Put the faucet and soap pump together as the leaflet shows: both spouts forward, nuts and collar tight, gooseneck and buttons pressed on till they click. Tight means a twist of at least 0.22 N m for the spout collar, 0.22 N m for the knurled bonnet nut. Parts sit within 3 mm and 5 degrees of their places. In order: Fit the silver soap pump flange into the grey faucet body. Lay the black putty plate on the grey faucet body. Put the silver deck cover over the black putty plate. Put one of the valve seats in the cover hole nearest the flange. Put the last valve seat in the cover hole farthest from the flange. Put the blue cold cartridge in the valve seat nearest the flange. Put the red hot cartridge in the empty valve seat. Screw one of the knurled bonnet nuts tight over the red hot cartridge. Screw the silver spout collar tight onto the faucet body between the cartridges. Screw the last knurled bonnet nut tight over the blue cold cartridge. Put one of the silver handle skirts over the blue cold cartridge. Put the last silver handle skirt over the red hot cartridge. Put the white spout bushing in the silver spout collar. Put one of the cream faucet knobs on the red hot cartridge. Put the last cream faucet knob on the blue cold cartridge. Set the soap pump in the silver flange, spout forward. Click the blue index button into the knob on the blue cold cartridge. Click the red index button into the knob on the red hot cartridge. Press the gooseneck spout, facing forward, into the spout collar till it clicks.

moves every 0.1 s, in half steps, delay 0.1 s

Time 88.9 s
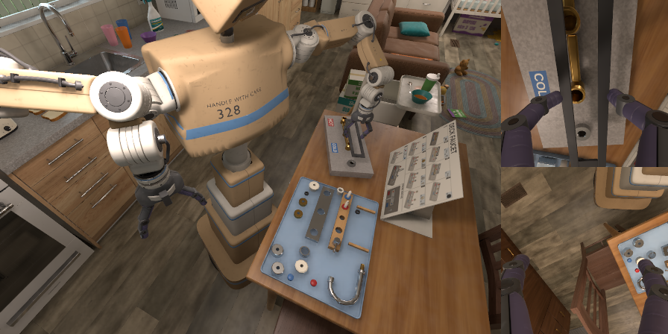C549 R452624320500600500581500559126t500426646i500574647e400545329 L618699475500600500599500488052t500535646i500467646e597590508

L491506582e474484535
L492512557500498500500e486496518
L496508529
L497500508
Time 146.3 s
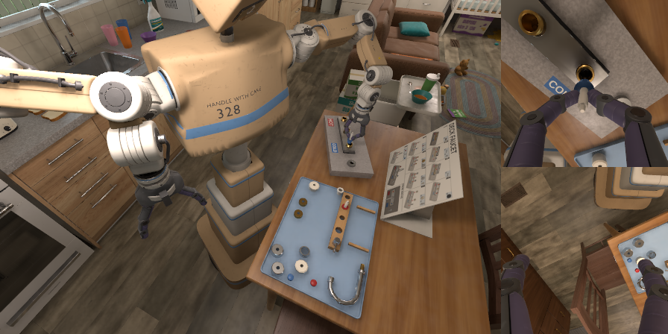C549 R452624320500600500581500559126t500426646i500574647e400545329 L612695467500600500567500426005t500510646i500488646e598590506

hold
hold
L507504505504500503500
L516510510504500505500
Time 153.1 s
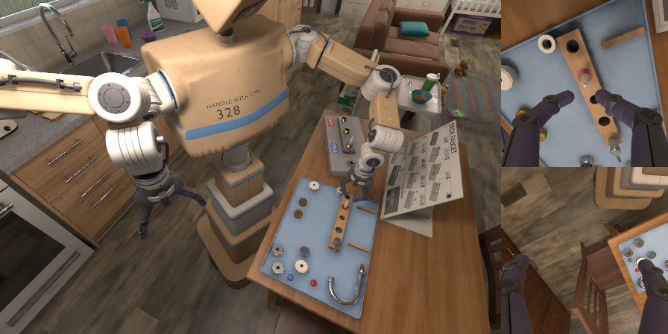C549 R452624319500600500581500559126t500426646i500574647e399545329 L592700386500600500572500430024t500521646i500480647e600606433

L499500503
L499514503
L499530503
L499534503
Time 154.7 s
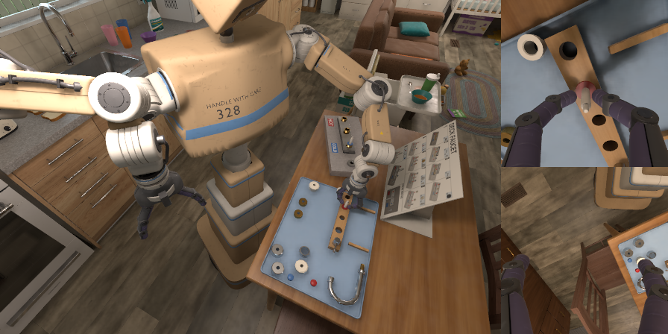C549 R452624319500600500581500559126t500426646i500574647e399545329 L592715386500600500571500430016t500516646i500484647e595614430

Li500505500
L499498503t500496500i500505500
Lt500495500i500505500
Lt500498499i500504498
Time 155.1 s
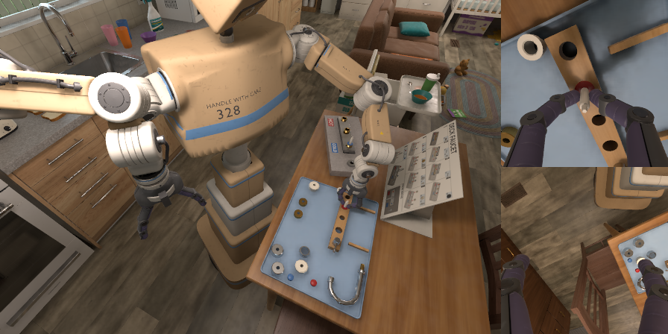C549 R452624319500600500581500559126t500426646i500574647e399545329 L592715386500600500572500430008t500513646i500488647e595614430

Lt500494497i500509496
Lt500490495i500515493
Li500515493
Lt500489496i500516493
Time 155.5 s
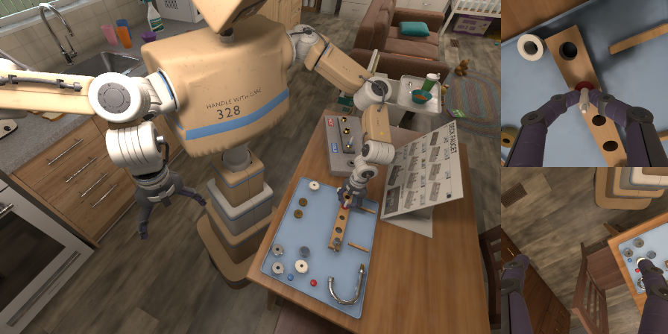C549 R452624319500600500581500559126t500426646i500574647e399545329 L592715386500600500572500430006t500512646i500489646e595614430

hold
hold
L499474503
L499452507
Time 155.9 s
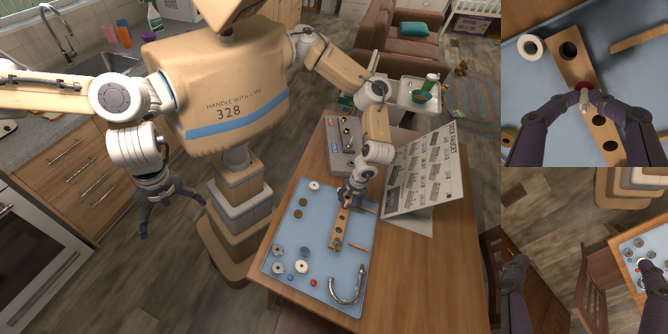C549 R452624319500600500581500559126t500426646i500574647e399545329 L592714386500600500572500430005t500511646i500489646e595614430

L504440531
L512434561500502500500
L517440590500504500500
L519448613501504502500
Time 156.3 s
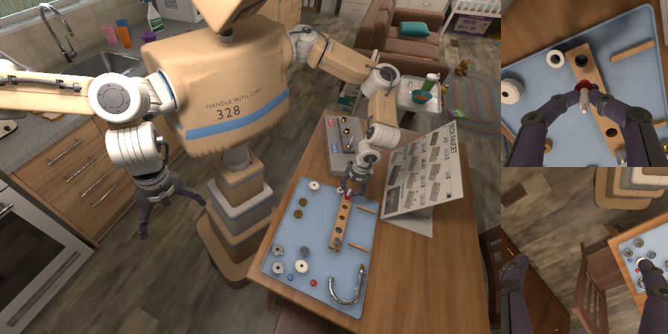C549 R452624319500600500581500559126t500426646i500574647e399545329 L594701395501600499571499429005t500511646i500489646e602608439

L523458620501504502500
L523464626503506501500
L522468627503506501500
L522472625501504502500
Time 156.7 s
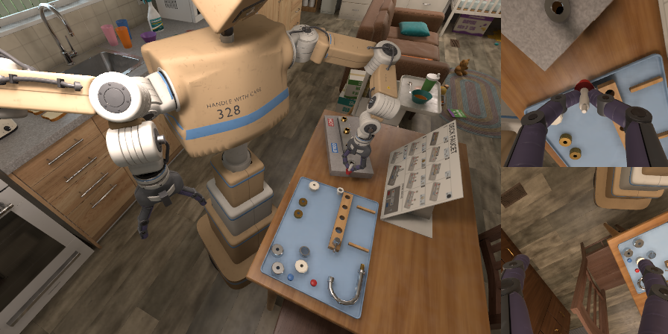C549 R452624320500600500581500559126t500426646i500574647e399545329 L599693421501600499568499427005t500511646i500489646e609601464

L522474625501504502500
L520476624503504501500
L521480626503506501500
L522482623501506502500
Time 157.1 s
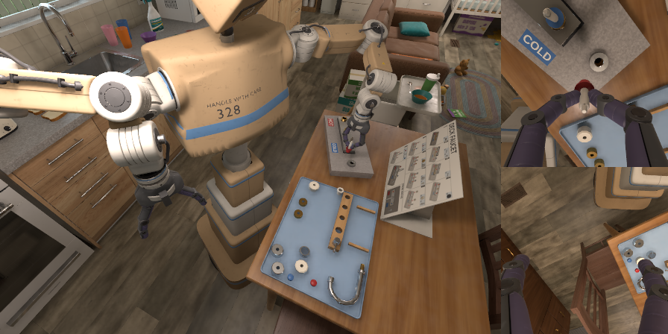C549 R452624320500600500581500559126t500426646i500574647e399545329 L604687448500600500566500425005t500511646i500489646e605594492

L522484627
L522486627500504500500e434470589
L522490627502506499500e434476574
L522494625502506499500
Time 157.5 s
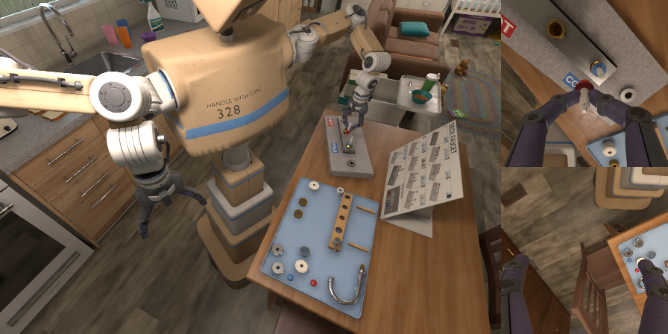C549 R452624320500600500581500559126t500426646i500574647e400545329 L609685476500600500563500422005t500511646i500489646e591586515

L522500625500504500500
L520506624500504500500
L521518621501506497500
L518530611e488504508
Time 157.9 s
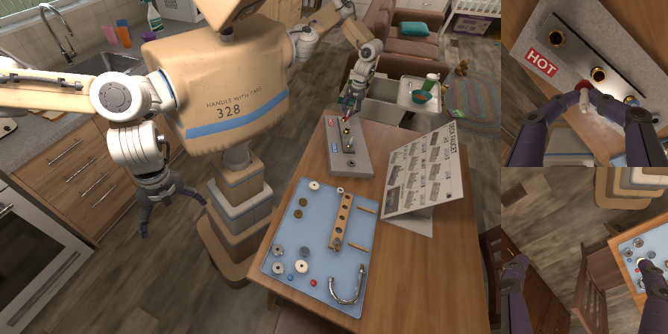C549 R452624320500600500581500559126t500426646i500574647e400545329 L614686503499600500560500420005t500511646i500489646e580581525

L512538576502502499500e501516502
L506540539502502499500
L502524514
hold
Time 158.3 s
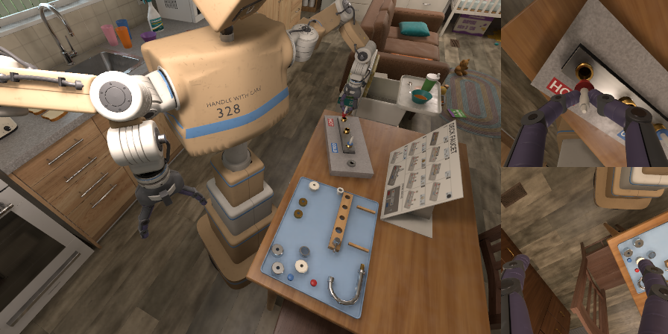C549 R453624320500600500581500559126t500426646i500574647e400544329 L617695518499600500559501419005t500511646i500489646e580584525

hold
L496496502499500498500
hold
hold
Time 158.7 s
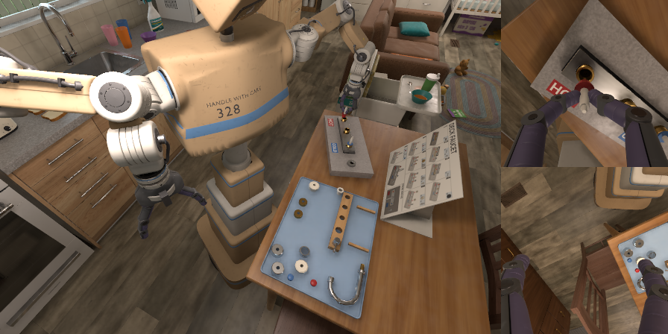C549 R452624320500600500581500559126t500426646i500574647e400545329 L617695518500600500559500419005t500511646i500489646e580584525

hold
hold
L495496498
L495494498
hold
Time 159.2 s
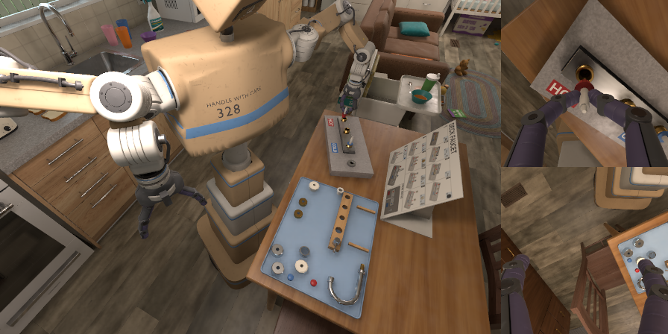C549 R452624320500600500581500559126t500426646i500574647e400545329 L617695518500600500558500419005t500511646i500489646e580584525

hold
hold
L507506505
L516512510499500503500
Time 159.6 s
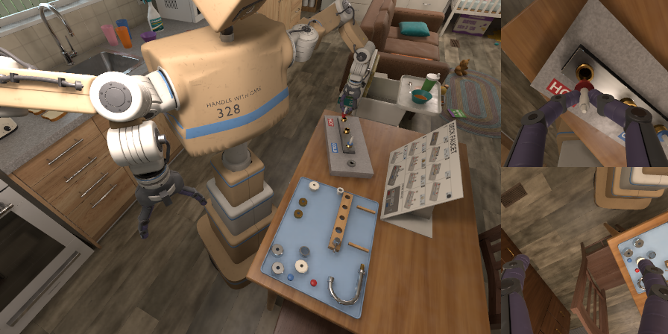C549 R452624320500600500581500559126t500426646i500574647e400545329 L617695518500600500559500419005t500511646i500489646e580584525

L511510508
L504506503
L498502501
hold
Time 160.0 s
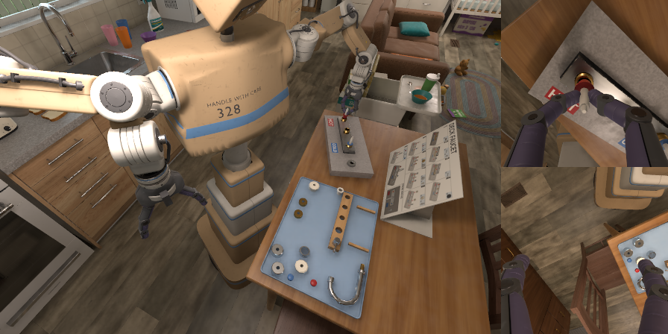C549 R453624320500600500581500559126t500426646i500574647e400545329 L619698519499600500558500419005t500511646i500489646e583586523

hold
hold
hold
L498500501
L498502501
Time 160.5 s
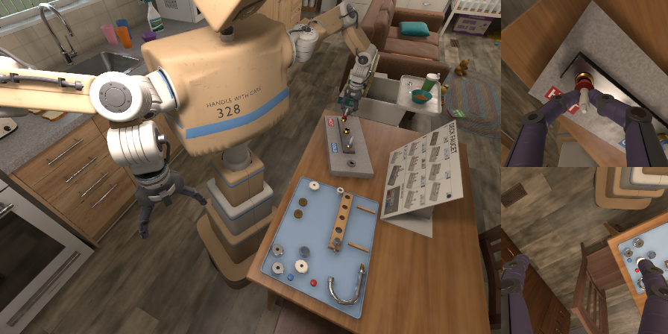C549 R452624320500600500581500559126t500426646i500574647e400545329 L619698519499600500559500419005t500511646i500489646e583586522

L497504499
L497506499
L496506502
L498506501
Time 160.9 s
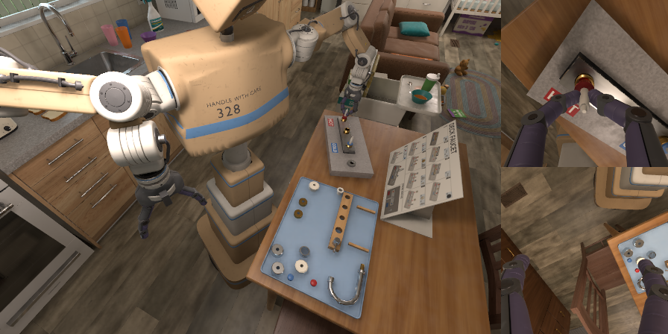C549 R452624320500600500581500559126t500426646i500574647e400545329 L619700519499600500558501419005t500511646i500489646e584586522

L497506499
L497506499
L498504501
L496504502
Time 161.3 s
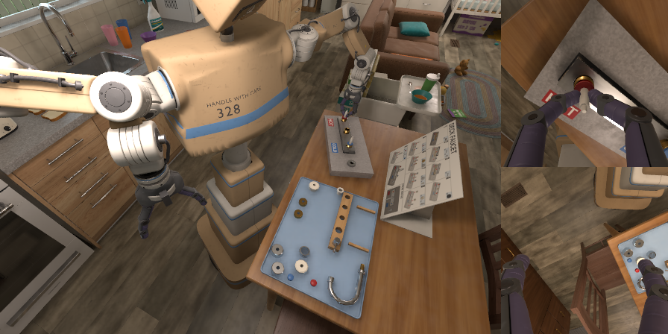C549 R452624320500600500581500559126t500426646i500574647e400545329 L619702519499600500559500419005t500511646i500489646e585587521

L496506502
L498506501
hold
L498496501
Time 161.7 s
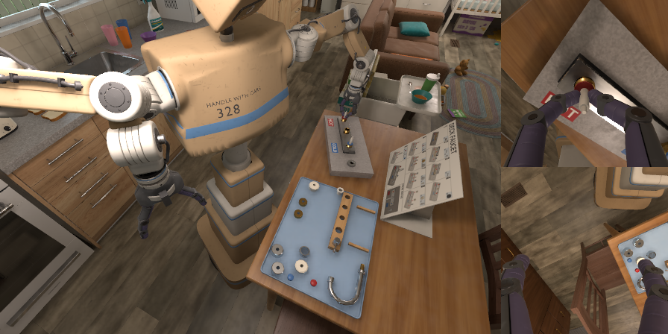C549 R452624320500600500581500559126t500426646i500574647e400545329 L619703519499600500558500419005t500511646i500489646e586588520

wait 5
L497498499t500494498i500508497
Lt500499500i500501500
Lt500502500i500498500
Lt500504500i500496500
Lt500506500i500494500
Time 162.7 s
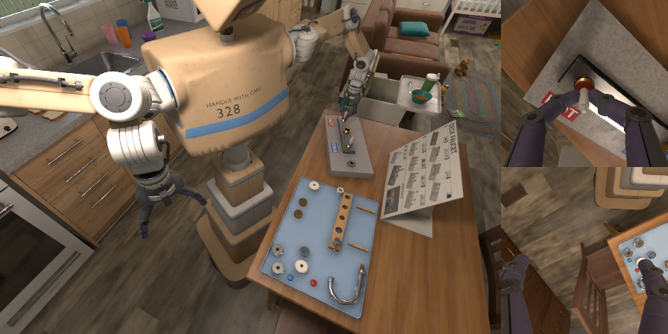C549 R452624320500600500581500559126t500426646i500574647e400544329 L619703519499600500559500419008t500512646i500488647e586588520

Lt500506500
Lt500503500
Li500499500
L498484501
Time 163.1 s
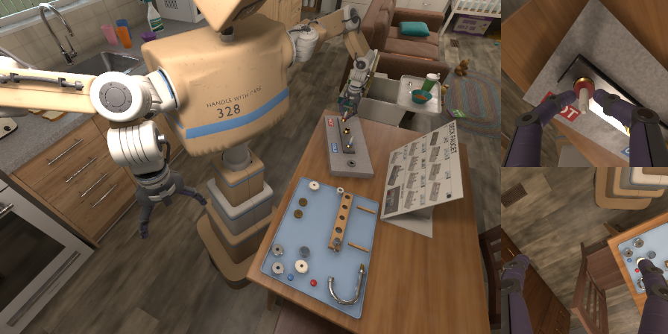C549 R452624320500600500581500559126t500426646i500574647e400545329 L619703519499600500558500419020t500519646i500482647e586588520

L498458501
L498440486t500510500i500490500
L496438455t500514500i500487500
L495446420500498500500i500488500
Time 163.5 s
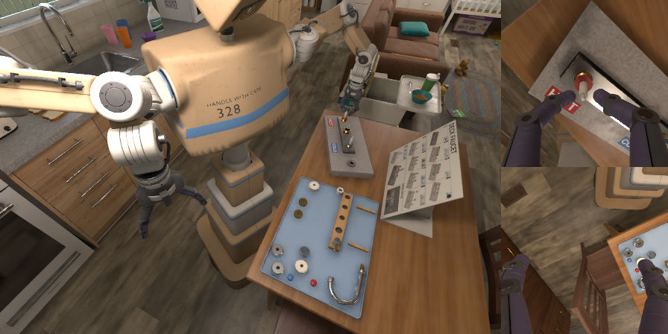C549 R452624320500600500581500559126t500426646i500574647e400545329 L619696518499600500559500419023t500520646i500481647e583584523

L492466393
L487484377
L480494372e540524467
L473500375500498500500
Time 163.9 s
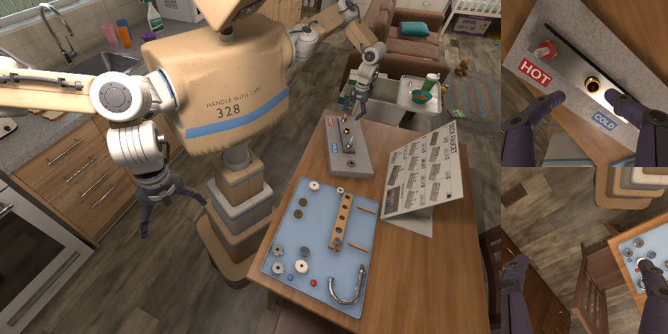C549 R452624320500600500581500559126t500426646i500574647e400544329 L618688496500600500559500419046t500532646i500469647e585583521

L468504378
L460508380498498501500
L454510382
L448512383498498501500
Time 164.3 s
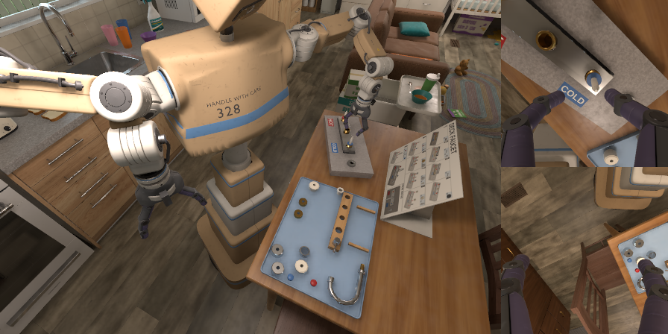C549 R452624320500600500581500559126t500426646i500574647e400544329 L612690469500600500560500420047t500532646i500469647e595588510

L443514387500498500500
L438516390500498500500
L433516394
L428518397e522532376
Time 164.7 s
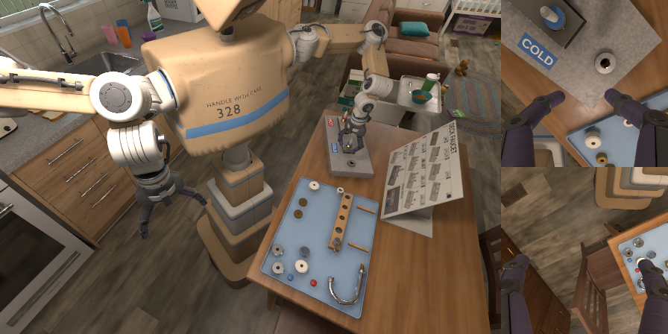C549 R452624320500600500581500559126t500426646i500574647e400544329 L600694444500600500561500421047t500532646i500469647e606595489

L423520401500498500500
L421522405
L414524409500498500500
L409526413
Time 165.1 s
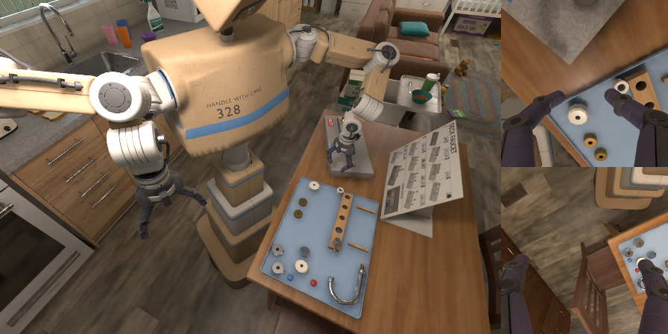C549 R452624320500600500581500559126t500426646i500574647e400544329 L584699422500600501562501422047t500532646i500469647e608603461

L408528420497498499500
L406530425497498499500e445536391
L407534432500498500500
L418534444
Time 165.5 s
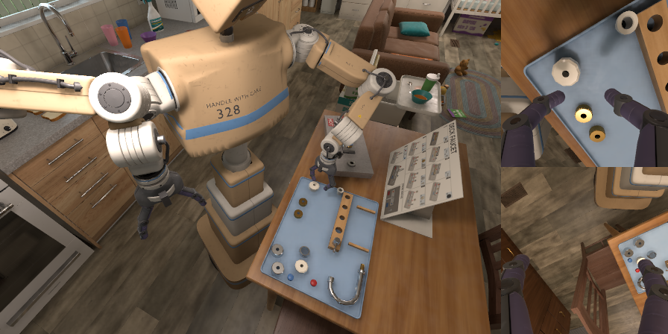C549 R452624319500600500581500559126t500426646i500574647e399545329 L564706403500600500563500423047t500532646i500469647e599612435

L438530463
L461522479
hold
L498500501
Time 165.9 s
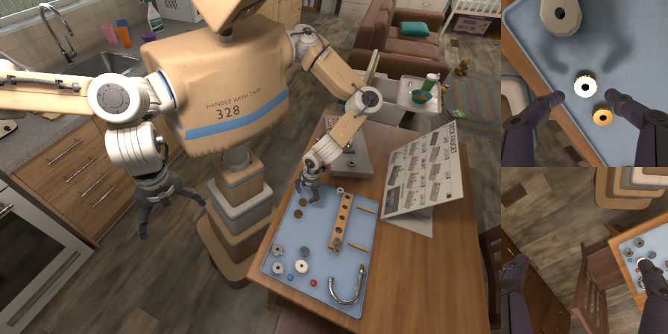C549 R452624319500600500581500559126t500426646i500574647e399545329 L550713394500600501564501423047t500532646i500469647e587619422

hold
hold
hold
hold
L504498505
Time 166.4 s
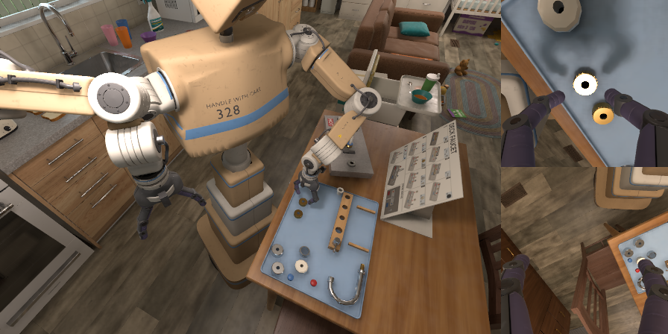C549 R452624319500600500581500559126t500426646i500574647e399545329 L549713393500600501564501423047t500532646i500469647e587619422

hold
hold
hold
L499514503
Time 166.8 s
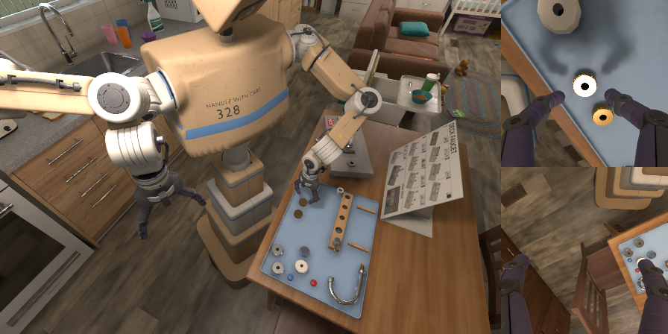C549 R452624319500600500581500559126t500426646i500574647e399545329 L550713394500600501564501423047t500532646i500469647e587619423

L499532503
L501538502
L501534502497500499500
L499520503
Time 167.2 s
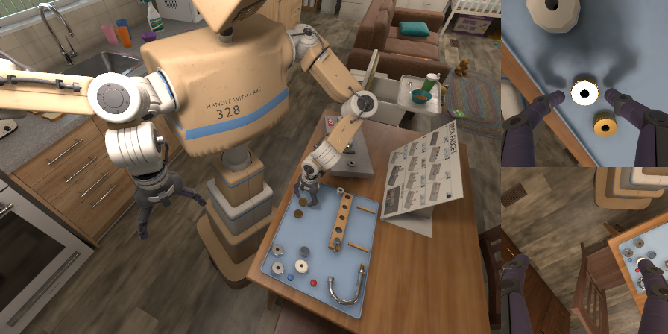C549 R452624319500600500581500559126t500426646i500574647e399545329 L550720394500600501564501423047t500532646i500469647e585622423

hold
hold
Lt500494500i500507500
Lt500498499i500503499
Lt500492498i500512497
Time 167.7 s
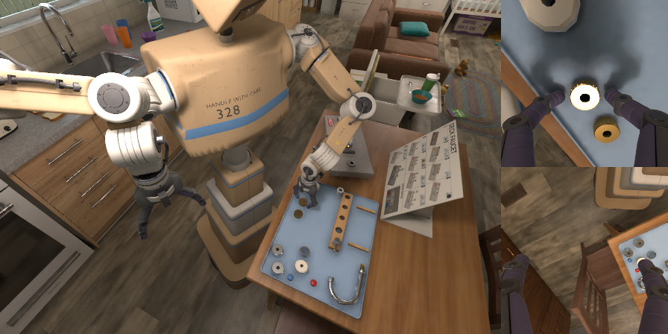C549 R452624319500600500581500559126t500426646i500574647e399545329 L550722394500600500564500423045t500531646i500470647e585624424

Lt500495500i500505500
Lt500497501
Lt500499500i500503500
Lt500492497i500514495
